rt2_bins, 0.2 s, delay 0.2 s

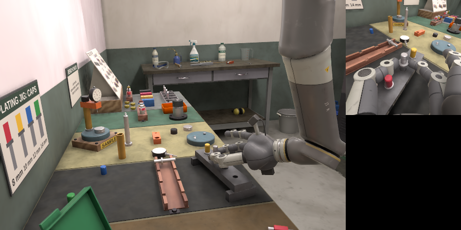R 498 -128 71, 70 -65 -29, -67 -74 2, 18, tips 0 -21 175, 30 95 176, 0 20 178, -30 95 176. Camera 687 592 425, -7 -95 -30, -100 9 -4

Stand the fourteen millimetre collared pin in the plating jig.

0 129 128 130 130 128 127 249 128 128 128 128 128 128 128 128 128 128 128 128
